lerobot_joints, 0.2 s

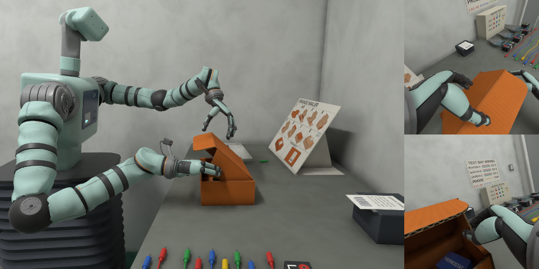R joints 8 44 -15 125 -8 -64 147, 524 -302 103, 86 36 -36, 47 -85 26, 1, tips 17 35 103, 16 50 105, 4 46 105. L joints 90 3 -37 53 90 -93 69, 544 -182 195, -39 -32 -87, -87 45 22, 71, tips 12 2 104, 18 -81 105, 3 -81 105. Torso joints 236. Base. Camera 401 -1038 368, 11 97 -20, 99 -11 0
{"right_j1.pos": 7.7, "right_j2.pos": 43.8, "right_j3.pos": -15.2, "right_j4.pos": 125.4, "right_j5.pos": -7.7, "right_j6.pos": -64.2, "right_j7.pos": 146.9, "right_grip.pos": 1, "right_thumb_x.pos": 16.7, "right_thumb_y.pos": 34.7, "right_thumb_z.pos": 102.9, "right_index_x.pos": 16.5, "right_index_y.pos": 49.7, "right_index_z.pos": 105.4, "right_middle_x.pos": 3.9, "right_middle_y.pos": 46.1, "right_middle_z.pos": 104.7, "left_j1.pos": 90.2, "left_j2.pos": 3.2, "left_j3.pos": -36.6, "left_j4.pos": 53.1, "left_j5.pos": 90.2, "left_j6.pos": -93.1, "left_j7.pos": 69.1, "left_grip.pos": 88, "left_thumb_x.pos": 12.1, "left_thumb_y.pos": 2.3, "left_thumb_z.pos": 104.2, "left_index_x.pos": 17.6, "left_index_y.pos": -81.1, "left_index_z.pos": 105.4, "left_middle_x.pos": 3.3, "left_middle_y.pos": -80.8, "left_middle_z.pos": 105.1, "t1.pos": 236.4, "forward.pos": 0.0, "left.pos": 0.0, "turn_left.pos": 0.0}

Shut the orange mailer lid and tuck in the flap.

{"right_j1.pos": 7.7, "right_j2.pos": 44.2, "right_j3.pos": -15.4, "right_j4.pos": 125.2, "right_j5.pos": -7.5, "right_j6.pos": -63.7, "right_j7.pos": 146.8, "right_grip.pos": 0, "right_thumb_x.pos": 15.7, "right_thumb_y.pos": 43.8, "right_thumb_z.pos": 99.8, "right_index_x.pos": 16.5, "right_index_y.pos": 39.1, "right_index_z.pos": 101.7, "right_middle_x.pos": 3.5, "right_middle_y.pos": 42.7, "right_middle_z.pos": 103.3, "left_j1.pos": 90.4, "left_j2.pos": 2.6, "left_j3.pos": -36.5, "left_j4.pos": 51.9, "left_j5.pos": 89.6, "left_j6.pos": -92.3, "left_j7.pos": 68.1, "left_grip.pos": 88, "left_thumb_x.pos": 12.2, "left_thumb_y.pos": 2.7, "left_thumb_z.pos": 104.2, "left_index_x.pos": 17.6, "left_index_y.pos": -81.4, "left_index_z.pos": 105.4, "left_middle_x.pos": 3.3, "left_middle_y.pos": -81.3, "left_middle_z.pos": 105.1, "t1.pos": 236.3, "forward.pos": 0.1, "left.pos": -0.1, "turn_left.pos": 0.0}
